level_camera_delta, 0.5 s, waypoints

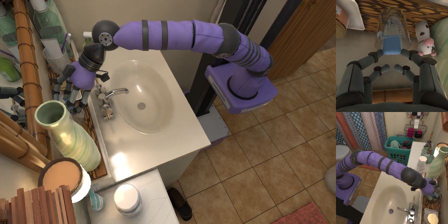R -261 549 330, -56 72 -41, 59 0 -81, 35, tips 18 -25 146, 18 26 147, -18 12 143, -18 -13 143. Camera 1629, 9 86 50, 99 -11 0

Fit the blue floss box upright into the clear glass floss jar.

R501511499500500500486t500510497i500486496m500500500r500500500
